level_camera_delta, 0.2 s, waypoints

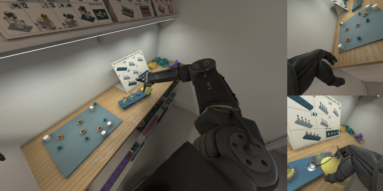R 13 508 617, -23 97 7, 27 -1 96, 62, tips 13 4 105, 18 78 106, 4 79 105, -11 79 102, -24 75 92. L -664 522 85, 0 100 0, -9 0 -100, 50, tips 13 -8 105, 20 -71 105, 5 -71 105, -8 -34 56, -18 -33 50. Base. Head -35 44. Camera 1483, 0 69 72, 100 0 0

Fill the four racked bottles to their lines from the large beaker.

R498499499497500489485t502541491i500478499m500487499r500495500l500500500 L500500500500500500501t500500500i500500500m500500500l500500499 B500500500 E500500
